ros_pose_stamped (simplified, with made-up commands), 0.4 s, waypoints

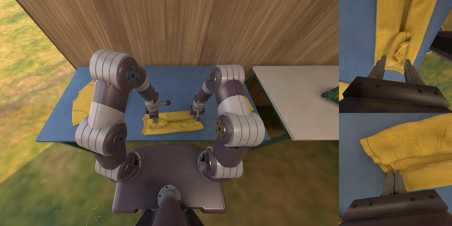R 401 -182 17, 0 -1 -100, -7 100 -1, 6. L 355 91 96, 1 0 -100, -99 -10 -1, 50. Base. Head 0 60. Camera 8 0 754, 50 0 -87, 0 -100 0
right_pose: {position: {x: 0.4008, y: -0.1816, z: 0.0172}, orientation: {x: -0.036, y: 0.999, z: -0.004, w: 0.000}}
right_gripper: {position: 0.0059}
left_pose: {position: {x: 0.3550, y: 0.0913, z: 0.0962}, orientation: {x: -0.742, y: 0.670, z: -0.003, w: 0.002}}
left_gripper: {position: 0.0497}
base: {forward: 0.0000, left: 0.0000, turn_left: 0.000}
head: {pan: 0.000, tilt: 1.047}

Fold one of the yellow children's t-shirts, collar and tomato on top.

right_pose: {position: {x: 0.3993, y: -0.1764, z: 0.0147}, orientation: {x: -0.036, y: 0.999, z: 0.001, w: -0.004}}
right_gripper: {position: 0.0000}
left_pose: {position: {x: 0.3549, y: 0.0912, z: 0.0963}, orientation: {x: -0.742, y: 0.671, z: -0.004, w: 0.003}}
base: {forward: 0.0002, left: 0.0000, turn_left: 0.000}
